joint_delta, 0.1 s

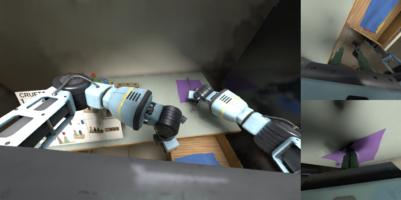R joints 71 28 -72 64 -143 51 49, 671 -245 819, 58 -3 -81, 5 100 0, 2. L joints 93 8 -100 111 75 -83 44, 297 -36 904, -1 -1 -100, -88 -47 1, 45. Torso joints 487. Base. Head 5 50. Camera 130 7 1406, 64 6 -77, 9 -100 0

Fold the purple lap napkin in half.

R493511501549505552525498 B500500500
